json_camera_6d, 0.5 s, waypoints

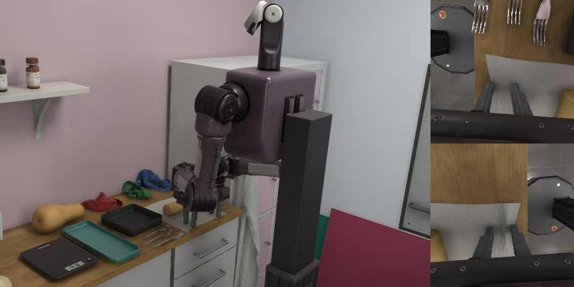R -1 287 1963, -6 96 27, 77 22 -60, 29. L -100 312 1853, -6 96 28, -77 -22 61, 29. Base. Camera 1708, 6 -96 -27
{"right": {"position": [-0.001, 0.287, 1.963], "rotation": [0.639, -0.175, 0.749, 0.767, 0.218, -0.604], "gripper": 0.029}, "left": {"position": [-0.100, 0.312, 1.853], "rotation": [-0.641, 0.176, -0.747, -0.765, -0.219, 0.605], "gripper": 0.029}, "base": [0.000, 0.000, 0.000]}

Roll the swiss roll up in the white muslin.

{"right": {"position": [-0.005, 0.289, 1.967], "rotation": [0.639, -0.174, 0.750, 0.767, 0.216, -0.604], "gripper": 0.016}, "left": {"position": [-0.104, 0.313, 1.857], "rotation": [-0.641, 0.177, -0.747, -0.765, -0.225, 0.604], "gripper": 0.016}, "base": [0.000, 0.000, 0.000]}
